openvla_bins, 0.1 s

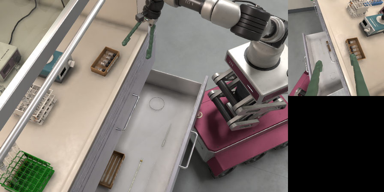R -30 -189 1356, -34 74 58, -86 -49 13, 96. Camera 1673, -1 -55 -84

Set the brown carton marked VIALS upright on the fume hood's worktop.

128 128 126 128 128 128 255
